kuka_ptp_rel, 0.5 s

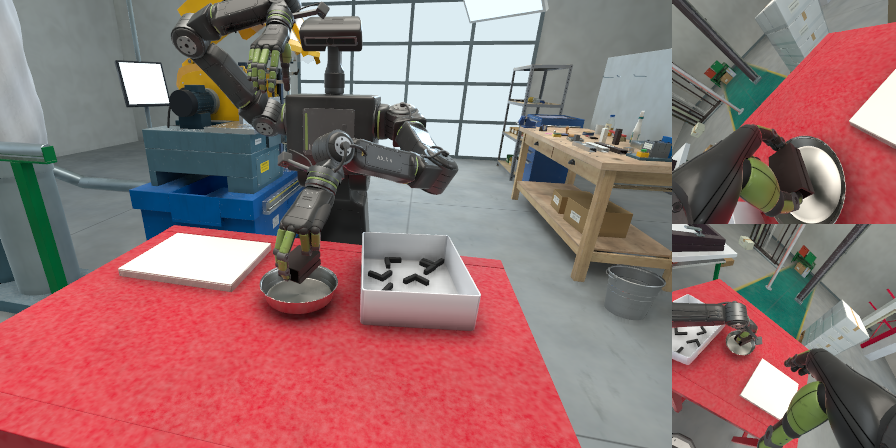R joints 142 29 -86 108 -74 96 -100, 357 -59 390, 0 0 -100, 100 0 0, 96, tips 15 -12 123, 21 106 124, 4 106 125, -13 107 122, -28 104 102. L joints 72 21 -62 77 48 -75 34, 634 76 85, 0 -1 -100, -97 25 0, 64, tips 15 -12 124, 24 -84 125, 6 -98 125, -10 -43 56, -22 -41 51. Torso joints 459. Camera 1216 278 399, -91 -20 -36, -22 97 1

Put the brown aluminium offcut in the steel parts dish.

R: PTP_REL {A1 -0.01, A2 0.03, A3 0.00, A4 0.07, A5 -0.01, A6 -0.02, A7 0.05}
L: PTP_REL {A1 -2.48, A2 0.37, A3 -2.41, A4 -0.78, A5 -1.36, A6 4.15, A7 0.96}
L: GRIP(49.4)
